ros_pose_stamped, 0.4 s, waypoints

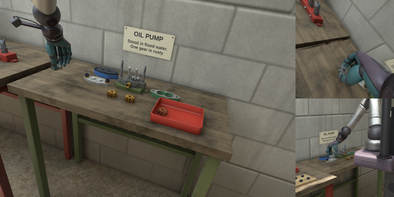R 473 -62 91, 0 0 -100, 95 32 0, 26, tips 15 26 124, 21 67 125, 4 67 125, -12 61 121, -28 63 109. Base. Camera -213 -498 389, 88 6 -47, 14 -98 14
pose: {position: {x: 0.4727, y: -0.0625, z: 0.0914}, orientation: {x: 0.581, y: 0.814, z: 0.001, w: 0.000}}
gripper: {position: 0.0260}
thumb: {thumb_x: 0.0154, thumb_y: 0.0257, thumb_z: 0.1237}
index: {index_x: 0.0211, index_y: 0.0668, index_z: 0.1250}
middle: {middle_x: 0.0044, middle_y: 0.0666, middle_z: 0.1254}
ring: {ring_x: -0.0125, ring_y: 0.0614, ring_z: 0.1214}
little: {little_x: -0.0278, little_y: 0.0629, little_z: 0.1091}
base: {forward: 0.0000, left: 0.0000, turn_left: 0.000}

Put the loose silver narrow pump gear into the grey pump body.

pose: {position: {x: 0.5062, y: -0.1507, z: 0.1503}, orientation: {x: 0.586, y: 0.810, z: -0.002, w: 0.001}}
gripper: {position: 0.0119}
thumb: {thumb_x: 0.0165, thumb_y: 0.0441, thumb_z: 0.1189}
index: {index_x: 0.0202, index_y: 0.0548, index_z: 0.1222}
middle: {middle_x: 0.0044, middle_y: 0.0577, middle_z: 0.1231}
ring: {ring_x: -0.0125, ring_y: 0.0618, ring_z: 0.1214}
base: {forward: 0.0003, left: -0.0001, turn_left: 0.001}
